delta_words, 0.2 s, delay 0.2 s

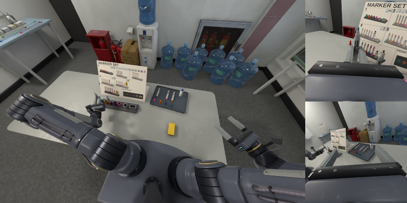R 354 472 192, -48 11 87, 86 24 45, 110. L -429 645 466, -23 5 97, 97 0 23, 14. Base. Head 14 56. Camera 760, 0 83 56, 100 0 0

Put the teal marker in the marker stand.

R right 0 L left 4 down 13 away 20 tipaway 0 close 14 B500500500 E499500
